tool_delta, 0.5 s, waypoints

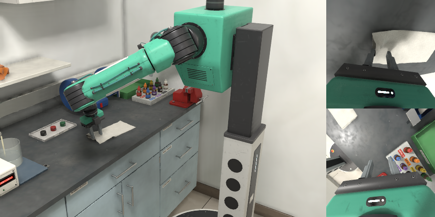R -79 610 1957, -22 97 -13, -47 1 88, 45. L -330 806 1545, 13 98 12, 70 -17 69, 36. Base. Camera 832, 0 39 92, 100 -1 0

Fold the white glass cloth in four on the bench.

L499500478506501500501 B500500500
